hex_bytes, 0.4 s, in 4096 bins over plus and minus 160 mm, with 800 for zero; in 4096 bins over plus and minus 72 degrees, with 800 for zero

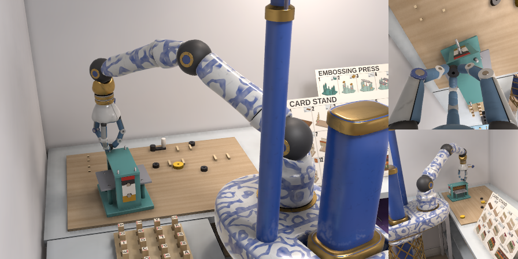R -284 763 1514, 0 100 0, 83 -1 -56, 19, tips 0 -18 146, 16 9 146, -15 8 146. Base. Camera 935, 0 43 91, 100 1 0

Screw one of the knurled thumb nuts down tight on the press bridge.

8047FD81680D8007FEF7B800800800800800800800800800800800800
